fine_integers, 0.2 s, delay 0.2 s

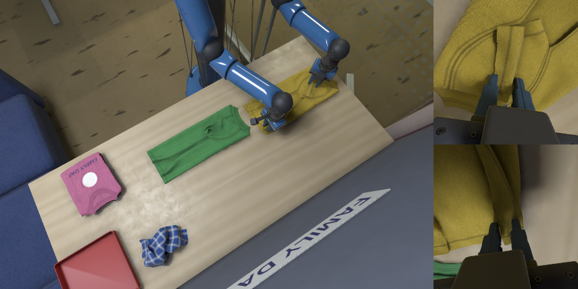R 507 -70 28, 0 0 -100, 100 1 0, 18. L 436 231 28, -1 0 -100, -86 -50 1, 24. Base. Camera 714 -448 993, -25 15 -96, 51 86 0
50654,-7041,2779,-22110,-22310,23,1841,43620,23088,2829,27181,-15591,-73,2396,0,0,0

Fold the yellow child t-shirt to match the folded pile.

49804,-7064,2647,-22112,-22312,15,2440,42799,22613,2606,27179,-15592,-73,2395,0,-2,0
